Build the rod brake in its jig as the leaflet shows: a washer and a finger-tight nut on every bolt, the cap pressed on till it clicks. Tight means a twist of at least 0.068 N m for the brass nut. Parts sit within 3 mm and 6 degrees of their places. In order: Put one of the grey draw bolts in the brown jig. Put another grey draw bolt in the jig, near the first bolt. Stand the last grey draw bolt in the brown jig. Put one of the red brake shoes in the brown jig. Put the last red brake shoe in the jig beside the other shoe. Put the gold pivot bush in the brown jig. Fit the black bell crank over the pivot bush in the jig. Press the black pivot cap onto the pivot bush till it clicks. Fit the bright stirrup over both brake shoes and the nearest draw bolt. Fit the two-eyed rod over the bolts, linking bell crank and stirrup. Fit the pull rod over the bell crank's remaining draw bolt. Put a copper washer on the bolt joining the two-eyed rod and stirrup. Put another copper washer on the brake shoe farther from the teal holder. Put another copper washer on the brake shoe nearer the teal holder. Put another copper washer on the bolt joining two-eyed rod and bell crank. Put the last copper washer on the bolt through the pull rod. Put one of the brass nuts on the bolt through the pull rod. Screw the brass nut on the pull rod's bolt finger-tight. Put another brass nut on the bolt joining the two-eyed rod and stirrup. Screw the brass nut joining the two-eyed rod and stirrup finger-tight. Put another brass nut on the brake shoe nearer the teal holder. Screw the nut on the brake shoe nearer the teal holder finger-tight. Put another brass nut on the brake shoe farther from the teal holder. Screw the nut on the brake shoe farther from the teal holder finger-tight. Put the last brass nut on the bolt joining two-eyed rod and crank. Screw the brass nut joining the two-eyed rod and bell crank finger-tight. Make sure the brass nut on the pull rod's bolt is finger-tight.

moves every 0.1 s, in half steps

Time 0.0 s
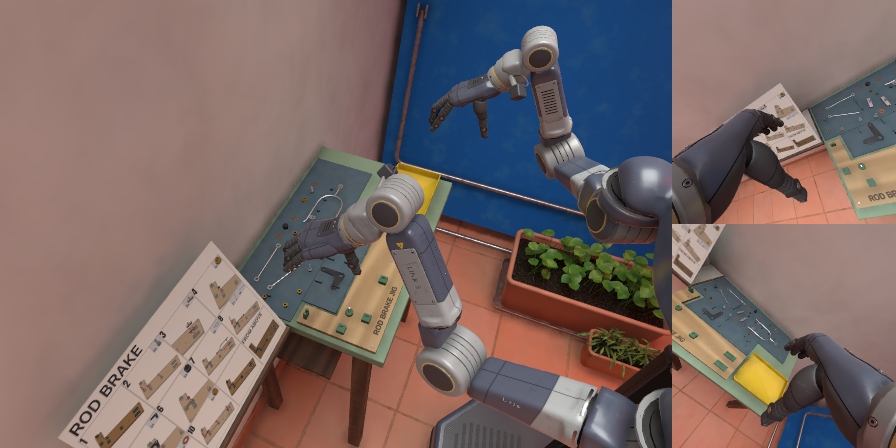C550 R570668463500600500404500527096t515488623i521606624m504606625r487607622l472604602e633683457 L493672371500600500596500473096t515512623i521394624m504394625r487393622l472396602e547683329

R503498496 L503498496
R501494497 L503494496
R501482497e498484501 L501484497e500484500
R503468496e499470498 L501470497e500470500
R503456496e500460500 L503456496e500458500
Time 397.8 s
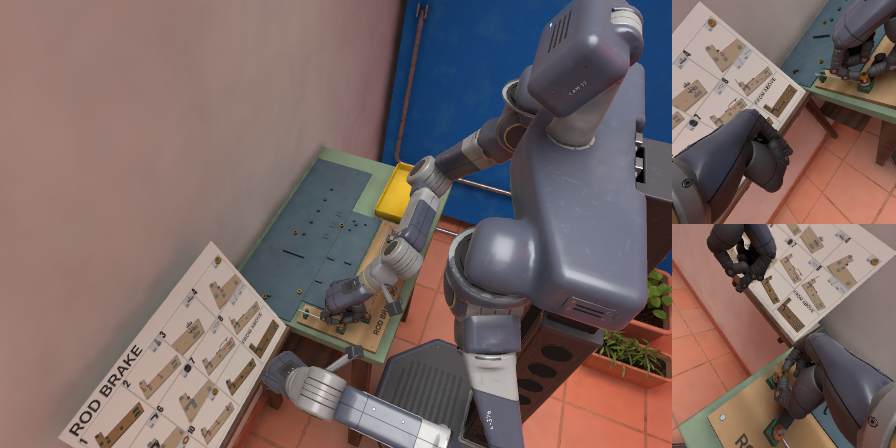C550 R500743378490599487401489493000t517535606i518556608m507543567r490541560l479540554e559706461 L476736339500600500566500425000t521456580i518453624m506456574r490460566l478461560e560691283

R503506501
R503506501
R503506501
hold
hold
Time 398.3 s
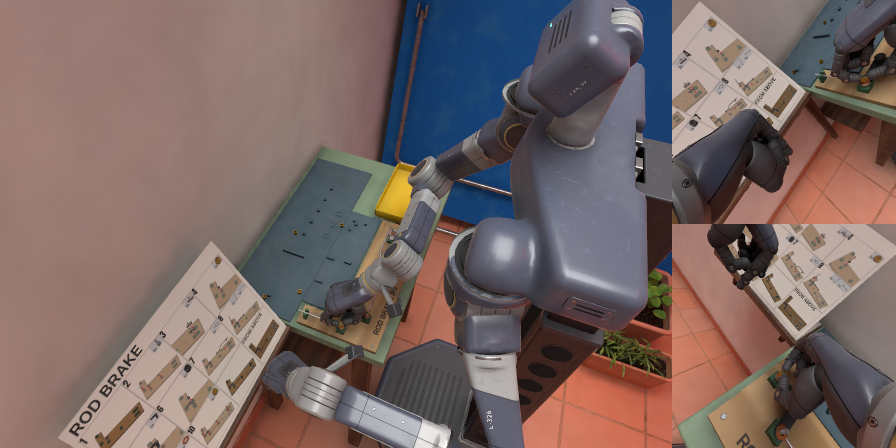C550 R500745378490599487401489492000t517535606i518556608m507543567r490541560l479540554e559706461 L476736339500600500566500425000t521456580i518453624m506456574r490460566l478461560e560691283

Rt500501500r500500501
Ri500499500r500500501
Rt500499500i500501500r500500499
Rt500498500i500502500r500500499
Rt500496502i500504500
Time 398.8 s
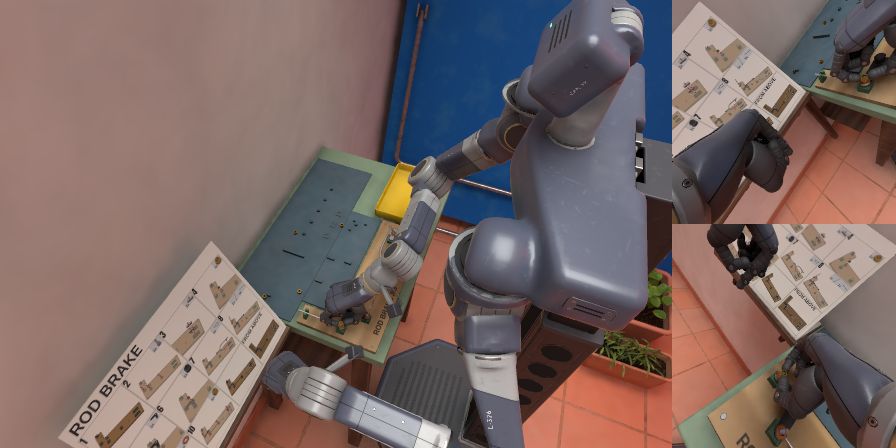C550 R500745378490599487401489493001t517534606i518557608m507544567r490541560l479540554e559706461 L476736339500600500566500425000t521456580i518453624m506456574r490460566l478461560e560691283

Rt500496501i499504500
Rt500497500i499505500m500500501r500500501l500500501
Rt500500499m500500504r500499503l500499502
Rm500500505r500499505l500498503
Ri500500499m500500505
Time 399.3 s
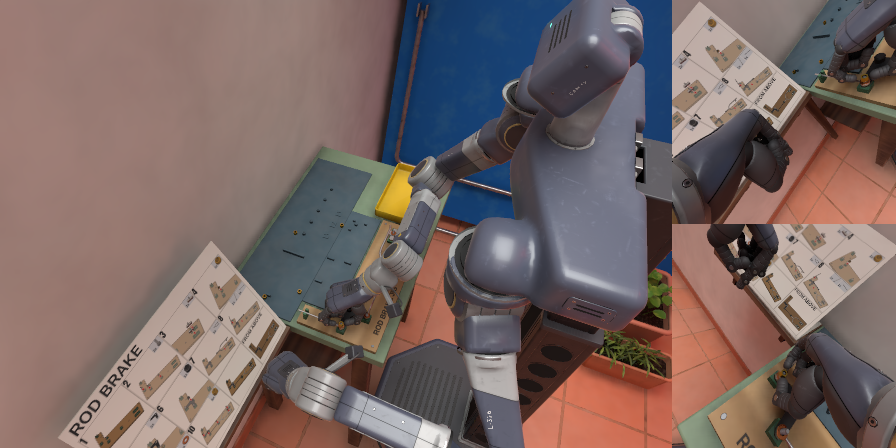C550 R500745378490599487401489493007t517531606i518563608m507543572r491540563l479539557e559706461 L476736339500600500566500425000t521456580i518453624m506456574r490460566l478461560e560691283

R503500501502500499500m500500502l500500502
R502498499507500495500m500500502r500500502l500500502
R500498500513500490500
R502498499517500488500
R504498498515502489500
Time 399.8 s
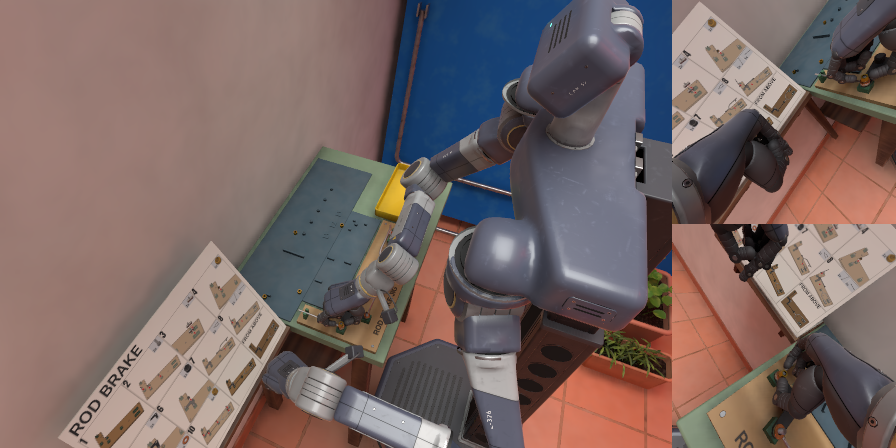C550 R500745378498600497400497492007t517531606i518563608m507543574r491540566l479539559e554704457 L476736339500600500566500425000t521456580i518453624m506456574r490460566l478461560e560691283

R502498499509500492500
R502498499503500497500
hold
hold
Rt500504500i500496500
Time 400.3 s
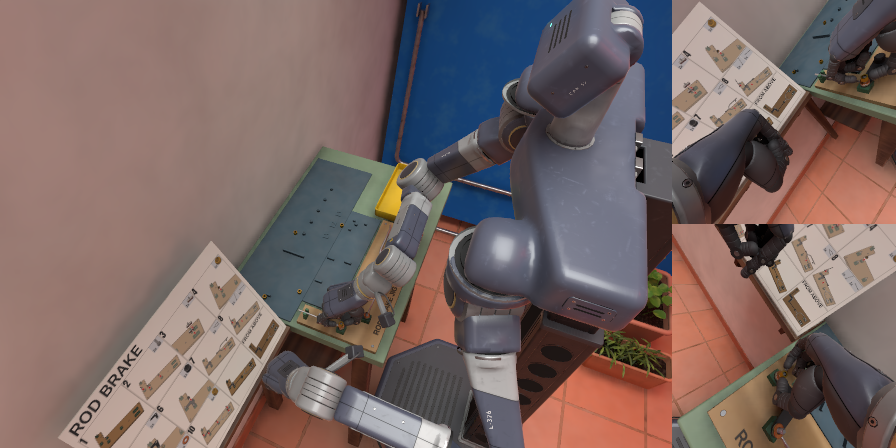C550 R500745378500600500400500493007t517531606i518563608m507543574r491540566l479539559e552703455 L476736339500600500566500425000t521456580i518453624m506456574r490460566l478461560e560691283

hold
Rt500504500i500495500
Ri500495500
Rt500502500i500495500
Rt500498500i500499500
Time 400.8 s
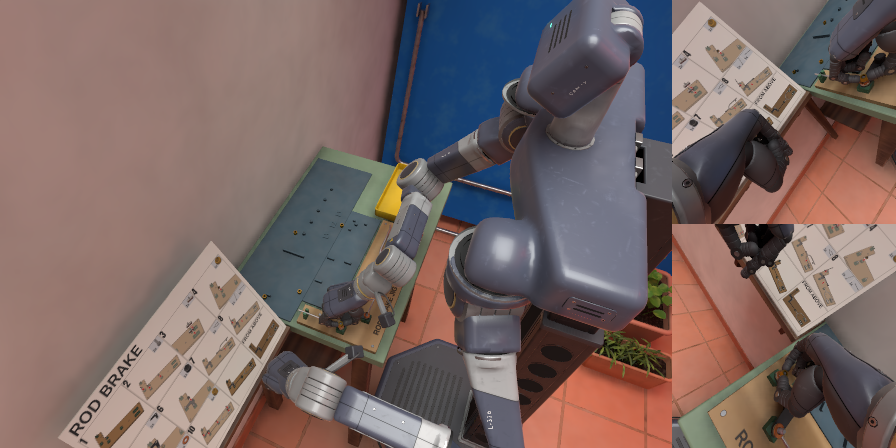C550 R500745378500600500400500493000t517535606i518557608m507543574r491540566l479539559e552703455 L476736339500600500566500425000t521456580i518453624m506456574r490460566l478461560e560691283

Rt501500498i501498498m500500499r500500499l500501500
Rt501502498m500500497r500500497l501501498
Rt501504498i501497498
Ri500497499m500500497r500500497l501500497
Rm500500497r500500497
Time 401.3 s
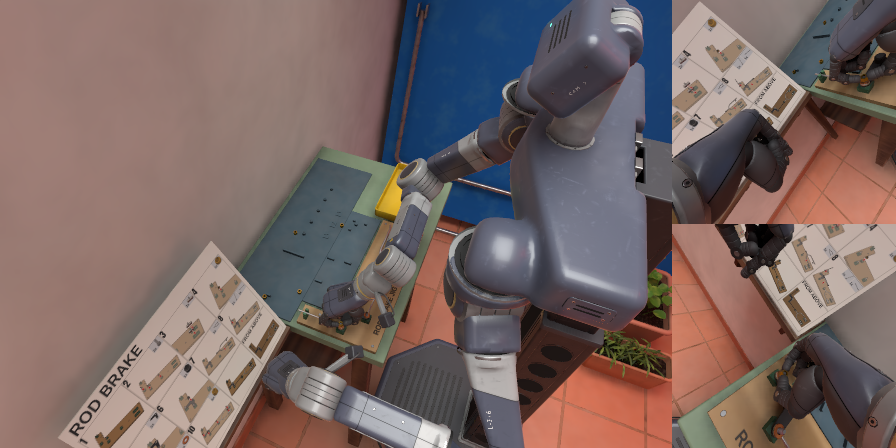C550 R500745378500600500400500493000t518535605i519556607m507543571r491540562l479539556e552703455 L476736339500600500566500425000t521456580i518453624m506456574r490460566l478461560e560691283

Rt500503499m500500497l500500498
Rm500500497r499500497l500500498
Ri501496499m500500497l500500498
hold
Rt500504499m500501498r500501498l500501498
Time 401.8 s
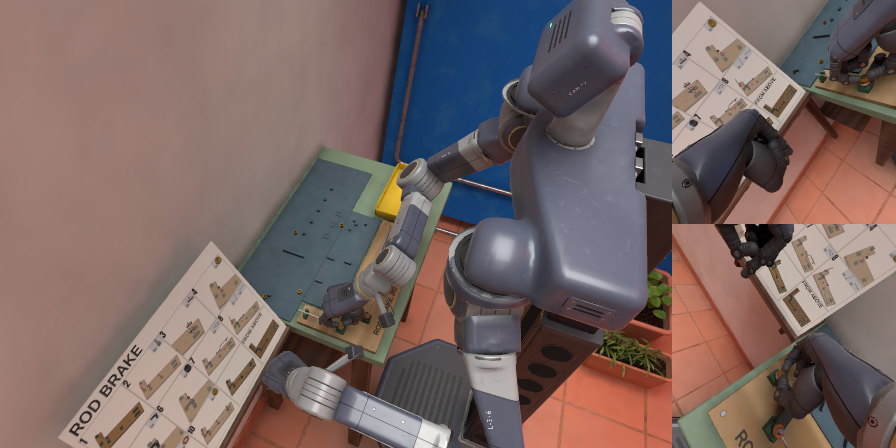C550 R500745378500600500400500493000t518535606i519556608m507543566r490540559l479539554e552703455 L476736339500600500566500425000t521456580i518453624m506456574r490460566l478461560e560691283

hold
hold
hold
Ri500496498m500500499r500502499l500501500
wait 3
Rt500502499i500499499m500500501r500499501l500500501
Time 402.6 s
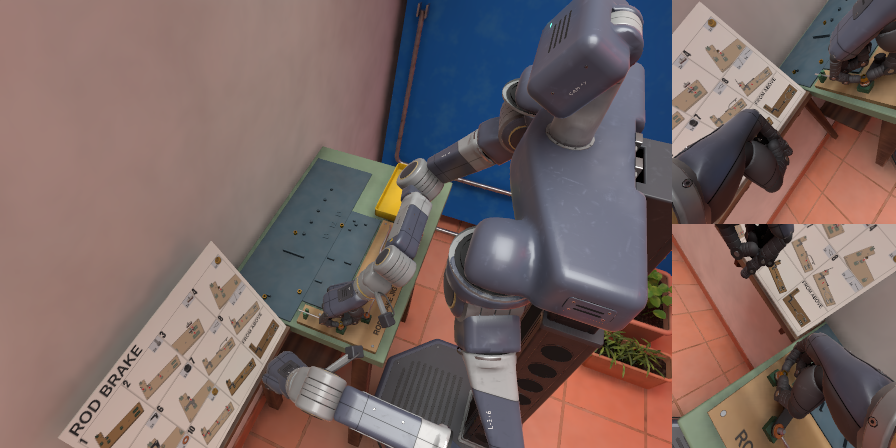C550 R500745378500600500400500493000t517535606i519556608m507544564r490542557l478541552e552703455 L476736339500600500566500425000t521456580i518453624m506456574r490460566l478461560e560691283

Rt500498500i500504500m500500503r500499502l500499502
Rt499498500i501505500r500499503
Rt496498500i504503500m500500503l501499502
Rt493500500i507499500m500500502r500500502l501500502
Rt491501500i508497500m500500502r500500502
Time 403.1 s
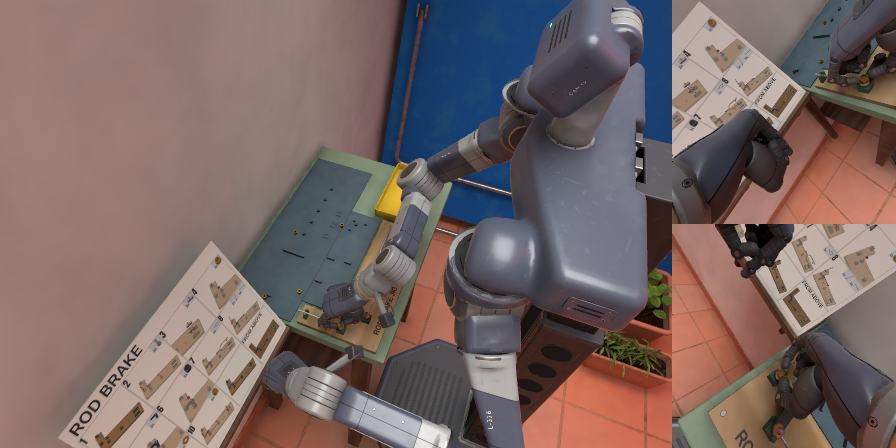C550 R500745378500600500400500493004t514533606i522560608m507544568r490541560l479540555e552703455 L476736339500600500566500425000t521456580i518453624m506456574r490460566l478461560e560691283

Rt494502500i505496500m500500502
Rt499504499i501495499l500500501
Rt503506499i497494499r500500501
Rt505507499i495493498m500500501l500500501
Rt505505499
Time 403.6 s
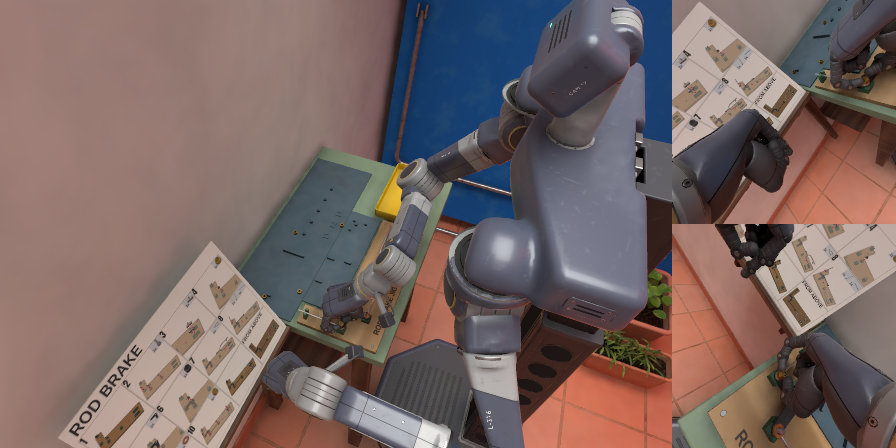C550 R500745378500600500400500493000t510538606i525554608m507544570r490541562l478540556e552703455 L476736339500600500566500425000t521456580i518453624m506456574r490460566l478461560e560691283

Rr500500501
Rt505503498i498497498m500500501
Rt505503498i498497498
Rt506503498i497497498l500500501
Rt506504498
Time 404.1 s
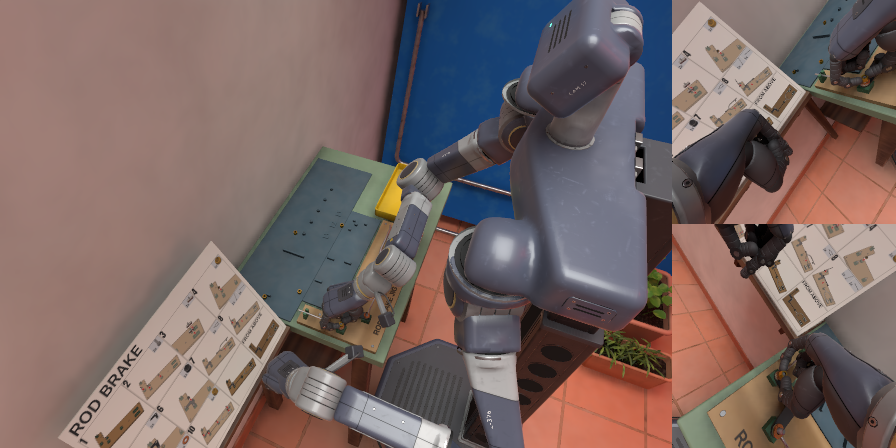C550 R500745378500600500400500493000t512537606i523554609m507544571r490541563l478540557e552703455 L476736339500600500566500425000t521456580i518453624m506456574r490460566l478461560e560691283

Ri497496498
Rt505505497
hold
Rt502499499i499501499
Rt502498499i500505499
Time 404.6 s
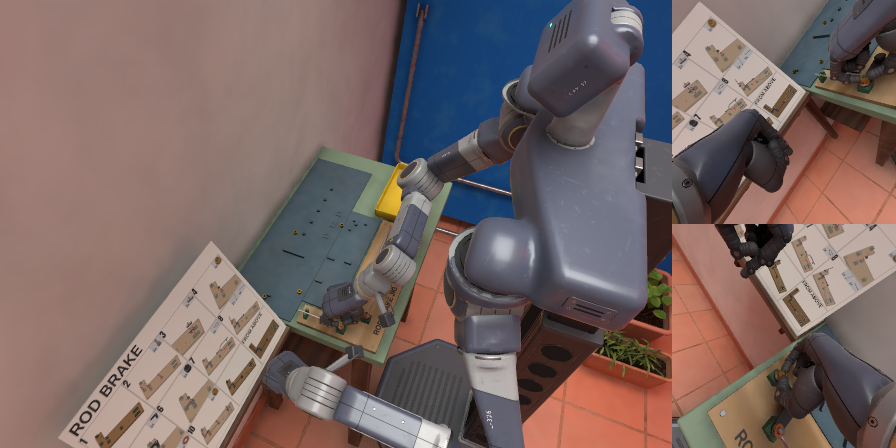C550 R500745378500600500400500493000t517535606i518556609m507544571r490541563l478540558e552703455 L476736339500600500566500425000t521456580i518453624m506456574r490460566l478461560e560691283

hold
Rt498499500i502504500
Rt494500500i506500500
Rt490501500i508498500
Rt491502500i507496500
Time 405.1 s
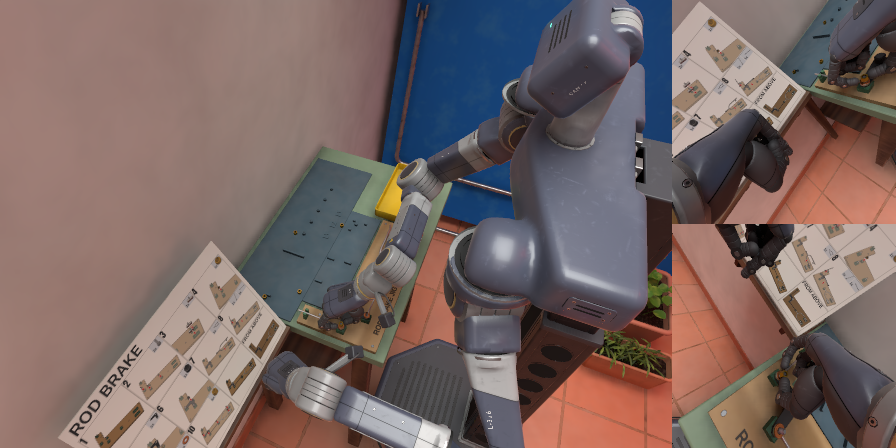C550 R500745378500600500400500492003t513533606i524559608m507544571r490541563l478540558e552703455 L476736339500600500566500425000t521456580i518453624m506456574r490460566l478461560e560691283

Rt496503500i503495500
Rt501505500i498494499
Rt505507499i496493498
Rt506505499i496494498
Ri497496498
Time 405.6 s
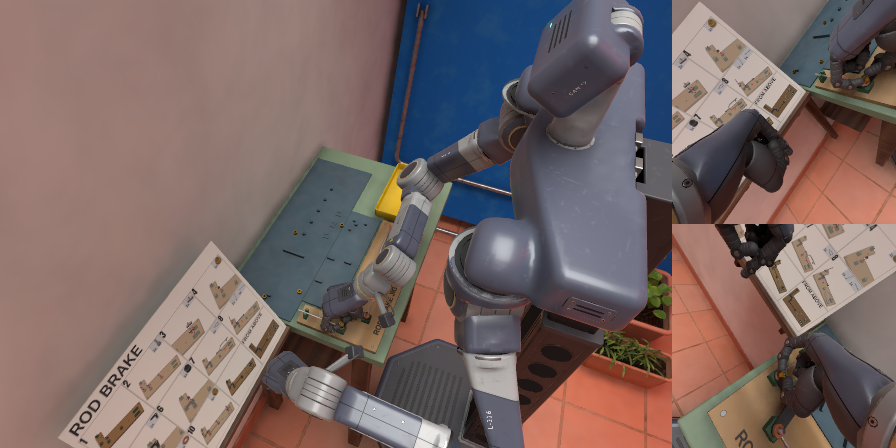C550 R500745378500600500400500493000t510538606i525553608m507544571r490541563l478540558e552703455 L476736339500600500566500425000t521456580i518453624m506456574r490460566l478461560e560691283

hold
Rt504503498i497497498
Rt504502498
Rt504502498i497498498
Rt505502499
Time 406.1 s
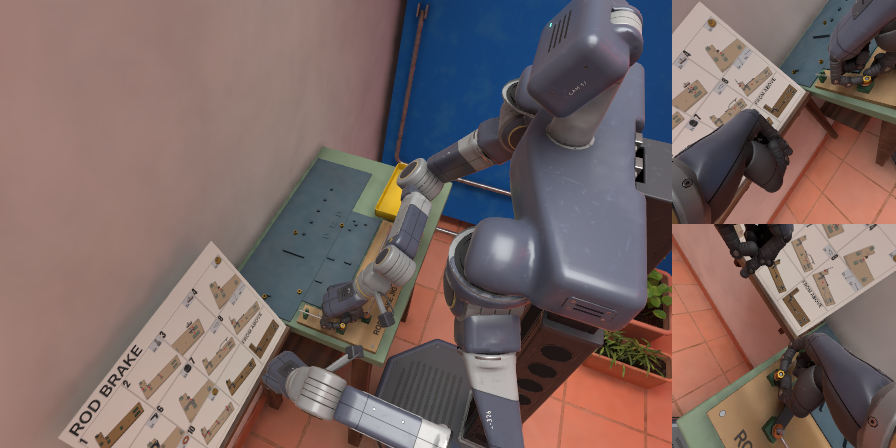C550 R500745378500600500400500493000t514539605i522553607m507544571r490541563l478540558e552703455 L476736339500600500566500425000t521456580i518453624m506456574r490460566l478461560e560691283

Rt505502499i498498499
R504498498t505502499i499499500
Rt503497501i499504502
Rt503496501i499507502
Rt502494500i499508501
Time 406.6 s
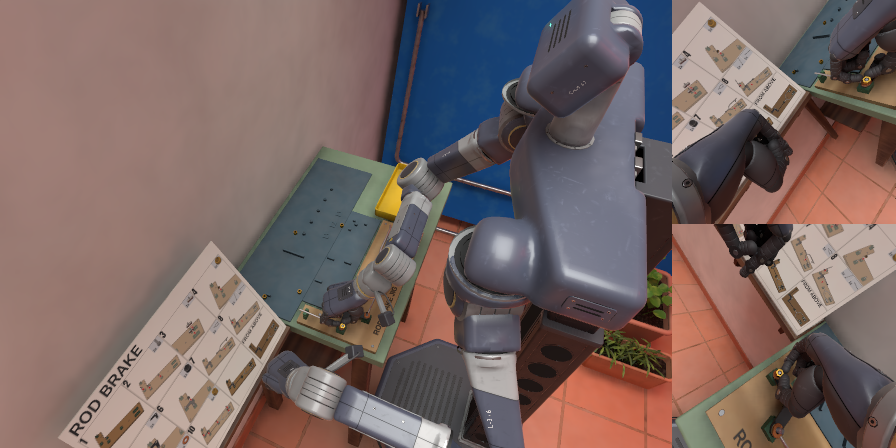C550 R500745379500600500400500493000t517537606i519555608m507544571r490541563l478540558e552703455 L476736339500600500566500425000t521456580i518453624m506456574r490460566l478461560e560691283

Rt500496500i500506501
Rt497498500i504502500
Rt492501500i507499500
Rt491502500i508497499
Rt494503500i505496499
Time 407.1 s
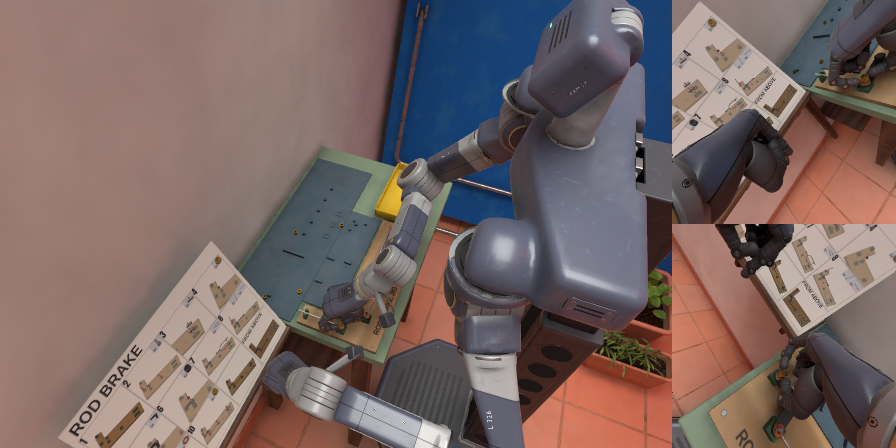C550 R501745378500600500400500492003t510534606i525559608m507544571r490541563l478540558e552703455 L476736339500600500566500425000t521456580i518453624m506456574r490460566l478461560e560691283

Rt499504500i500495499
Rt504507499i497493499
Rt505507498i496493498
Rt505504499i497495499
Ri497496498
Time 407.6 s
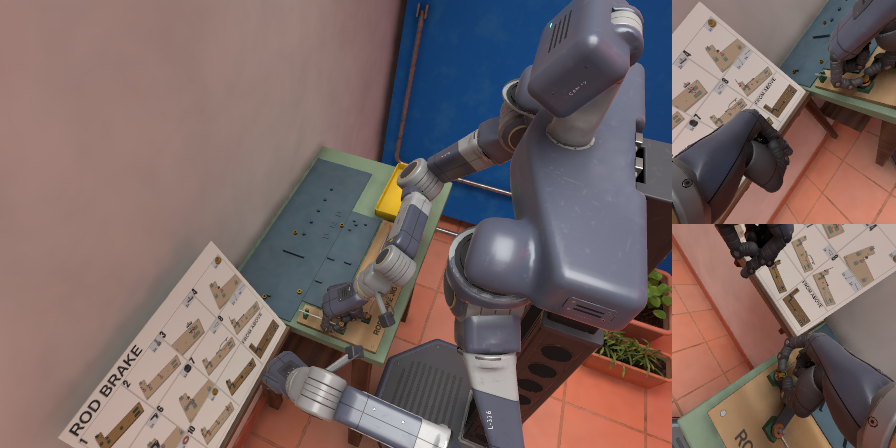C550 R500745378500600500400500493000t510538606i525553608m507544571r490541563l478540558e552703455 L476736339500600500566500425000t521456580i518453624m506456574r490460566l478461560e560691283

Rt505503499i497497498
Rt504502499i497498498
Rt504501498
Rt504501499i497499499
Rt504501499
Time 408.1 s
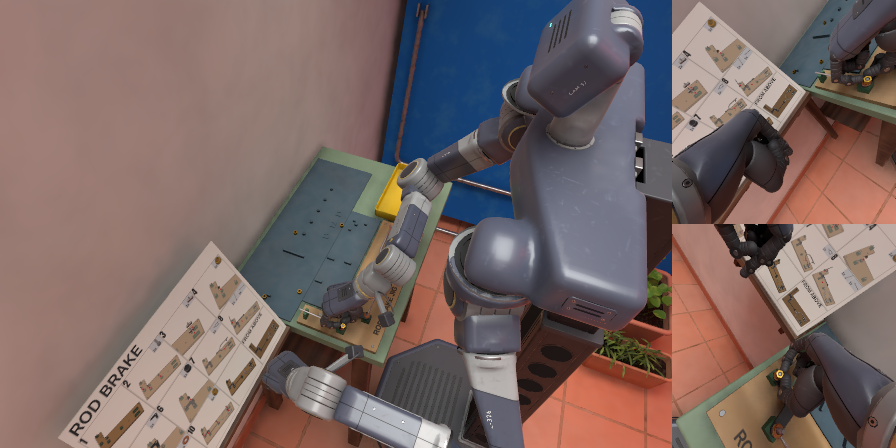C550 R500745378500600500400500493000t515539605i521552607m507544571r490541563l478540558e552703455 L476736339500600500566500425000t521456580i518453624m506456574r490460566l478461560e560691283

Rt505501499
hold
Rt502496501i499506502
Rt502494501i498509502
Ri499508501
